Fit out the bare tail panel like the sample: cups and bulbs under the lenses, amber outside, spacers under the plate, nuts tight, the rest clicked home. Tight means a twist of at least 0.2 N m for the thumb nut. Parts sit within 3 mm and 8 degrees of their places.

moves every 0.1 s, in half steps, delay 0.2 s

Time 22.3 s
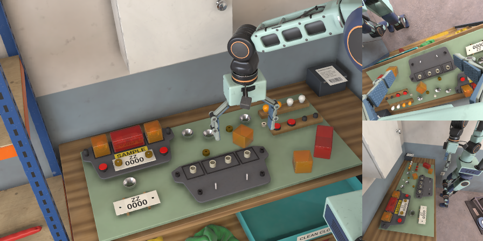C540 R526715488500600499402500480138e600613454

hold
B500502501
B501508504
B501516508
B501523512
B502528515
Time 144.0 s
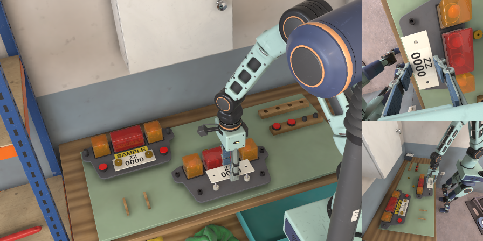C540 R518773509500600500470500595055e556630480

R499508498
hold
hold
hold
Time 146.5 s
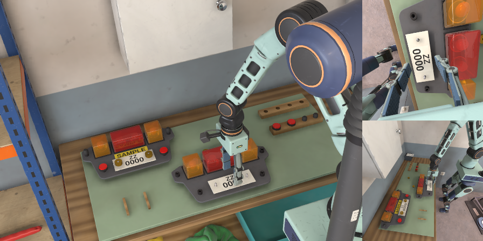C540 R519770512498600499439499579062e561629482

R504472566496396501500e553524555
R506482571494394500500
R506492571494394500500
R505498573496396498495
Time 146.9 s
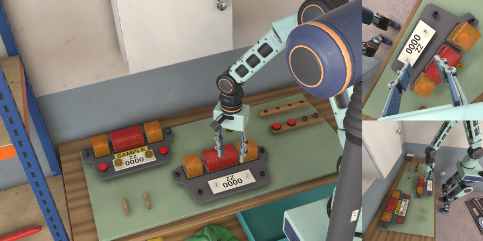C540 R519763524499600496402500521059e572633492

R506502574496396498500
R505502573496396498500
R505502573497396497500e511554546
R506500574499394496496e508554543
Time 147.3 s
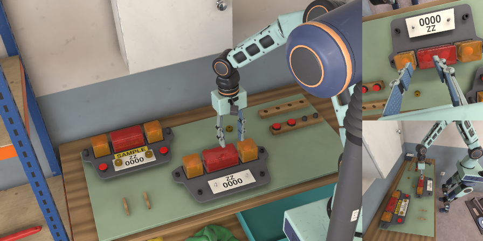C540 R520762540504600493416500446055e576644504

R506500574499396496500
R504500575500394494500
R505504573500394494497
R503508571500396494495
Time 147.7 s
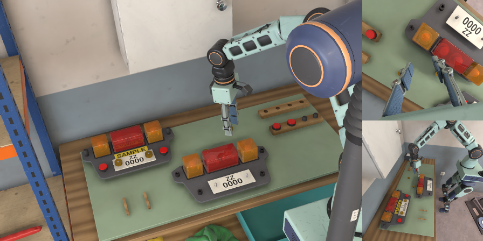C540 R521762558511599498491499400051e577655512

R505516573503394495500e508540522
R503524571505394496497e515538521
R503538558505396496500e520538520
R501548544503402497500
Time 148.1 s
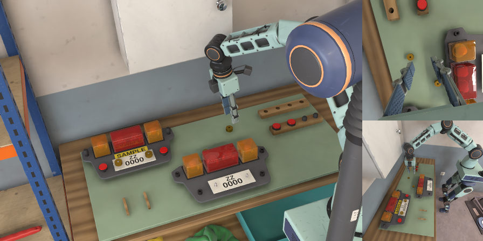C540 R522766574512599509565500424043e578664517

R499548527503428497500
R499536511503458500500
R498522501501482502500
R500508500
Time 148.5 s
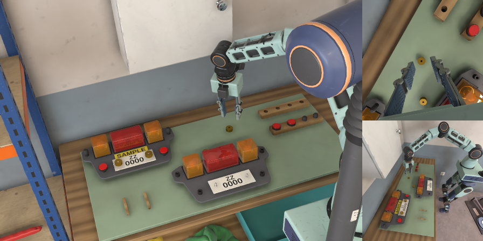C540 R522774580507599516594499465043e582671520

hold
hold
hold
R496524498
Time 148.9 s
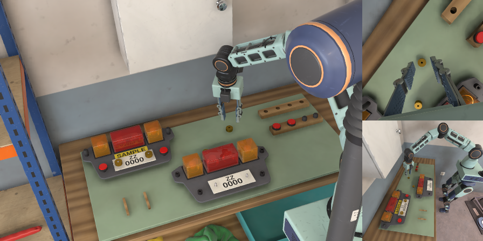C540 R522776581505599516595500470043e582671521

R493546498
R493552498500498500500
R496540501
R499528498
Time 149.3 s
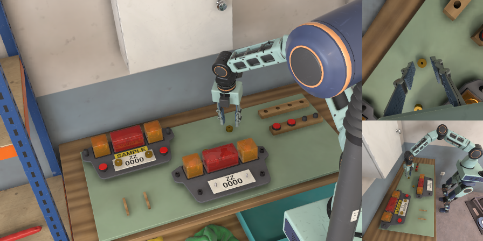C540 R521785580505599516595500470043e580675522

R500514500
R500506500
hold
hold
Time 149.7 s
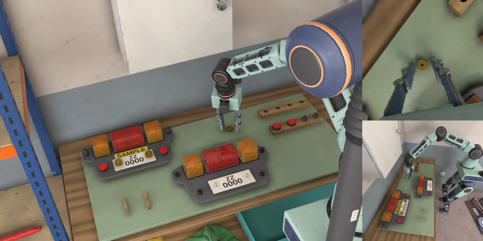C540 R521788580505599516596500470043e579678522

hold
R499498498500500500475
hold
R500500500
hold
